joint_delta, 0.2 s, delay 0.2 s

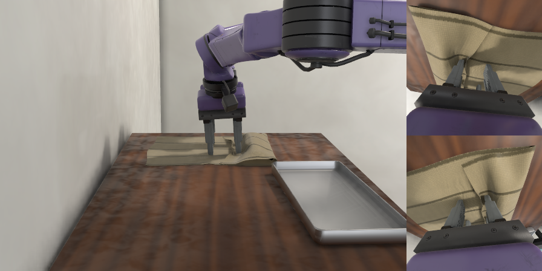R joints 97 27 74 82 -44 -87 -25, 539 -72 18, -11 19 -98, -98 -18 7, 47. L joints 93 22 79 84 -54 -84 4, 527 5 18, -3 -22 -97, 98 18 -7, 47. Torso joints 646. Base. Camera 352 1038 280, 20 -95 -22, -98 -21 0

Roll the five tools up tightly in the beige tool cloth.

R514520486553479516525518 L513500485535490505532518
